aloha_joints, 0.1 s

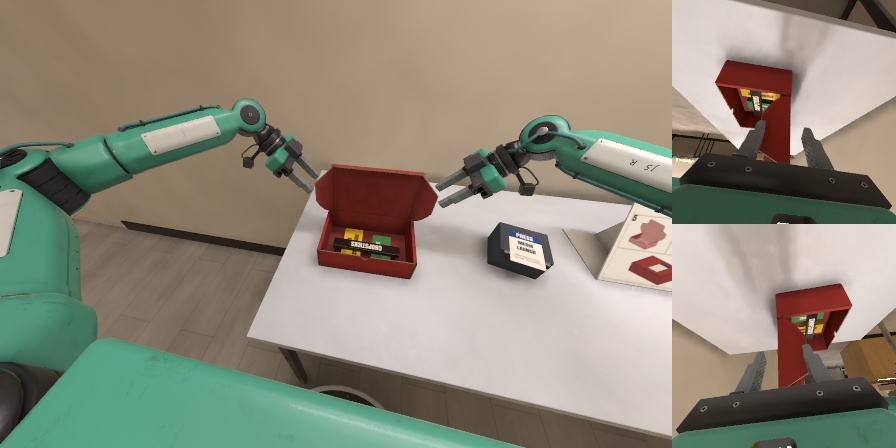R joints 99 49 -97 94 -53 62 -57, 630 -155 185, 1 65 -76, -100 -3 -4, 54. L joints 93 54 -89 97 121 -64 128, 620 189 183, 5 -65 -76, 100 3 4, 54. Torso joints 509. Base. Camera 134 17 541, 68 15 -72, 21 -98 0
[1.619, 0.941, -1.547, 1.693, 2.110, -1.121, 2.231, 0.49, 1.721, 0.847, -1.691, 1.633, -0.926, 1.074, -0.987, 0.49, 0.509, 0.000, 0.000, 0.000]

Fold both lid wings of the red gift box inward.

[1.622, 0.930, -1.550, 1.681, 2.111, -1.130, 2.237, 0.55, 1.720, 0.839, -1.690, 1.626, -0.925, 1.074, -0.986, 0.55, 0.509, 0.000, 0.000, 0.000]
